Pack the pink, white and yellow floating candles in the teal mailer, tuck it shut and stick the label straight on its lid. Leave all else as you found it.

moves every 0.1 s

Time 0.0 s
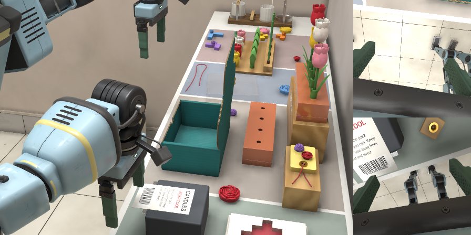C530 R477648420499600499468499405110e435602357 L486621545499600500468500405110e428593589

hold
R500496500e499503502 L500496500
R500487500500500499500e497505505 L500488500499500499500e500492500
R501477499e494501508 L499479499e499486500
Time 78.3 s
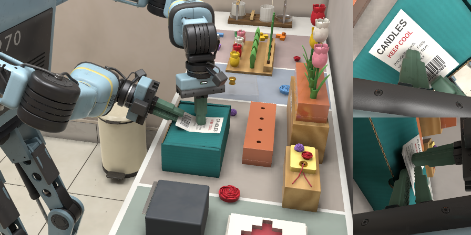C530 R504650505592534481534406493008e442605444 L518654505503599490405500469000e494597583

R485499503
R478499505
R475498505500500500507e499501500
R475494498500500500500e499498495
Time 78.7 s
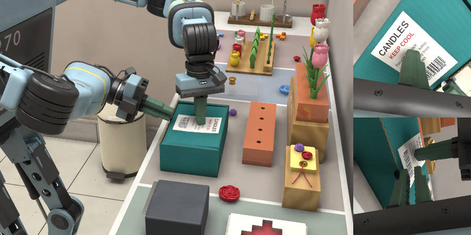C530 R496650507592534482533406493015e441606444 L518654505503599490405500469000e493597583

R472488493500500500511e498496489 L501502501
R467484487 L500496501
R466481484500500500504 L497491502e502492503
R472484486 L485491503
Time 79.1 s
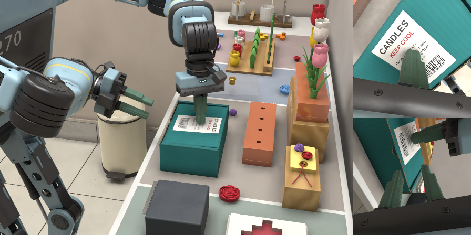C530 R483643502592534482534406493030e440604438 L517653505503599490405500469000e494596584

R480489490 L474496505
R490494495 L476503505
L485506504
R501500500 L493509502
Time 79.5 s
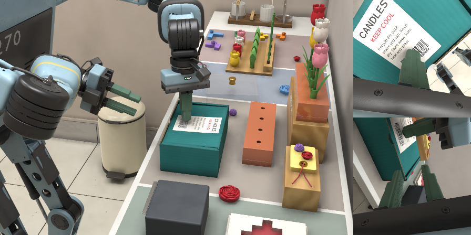C530 R477640499592534482534406493030e439603435 L508653507504599490405500469000e494597587

L498509500
L499506499
hold
hold
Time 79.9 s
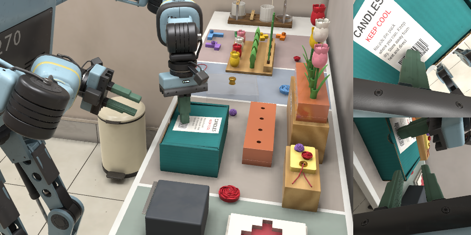C530 R477640499592534482534406493030e439603435 L508655507504599490405501469000e493598587

L501496499
L504490499
L516489496
L529495494
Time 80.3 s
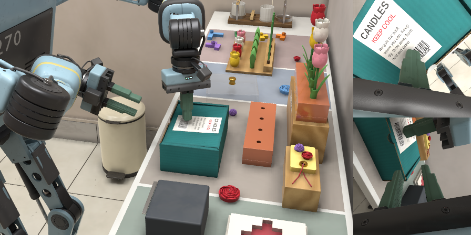C530 R477640499592534482534406493030e439603435 L511652506503599490405500469000e494596586

L536498493
L536499493
L527502495
L517506496
